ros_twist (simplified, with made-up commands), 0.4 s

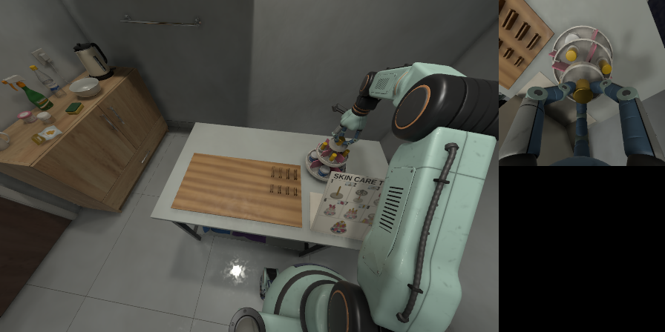R 606 -115 1007, 0 0 -100, 30 -95 0, 25, tips 0 -19 146, 18 12 146, -18 10 146. Base. Camera 38 221 1559, 55 8 -83, 14 -99 0

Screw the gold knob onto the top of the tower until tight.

twist: {linear: {x: 0.002, y: 0.000, z: -0.001}, angular: {x: 0.00, y: 0.00, z: -2.08}}
gripper: {position: 0.010}
thumb: {thumb_x: 0.000, thumb_y: 0.000, thumb_z: 0.000}
index: {index_x: 0.000, index_y: 0.000, index_z: 0.000}
middle: {middle_x: 0.000, middle_y: 0.000, middle_z: 0.000}
cmd_vel: {linear: {x: 0.000, y: 0.000}, angular: {z: 0.000}}
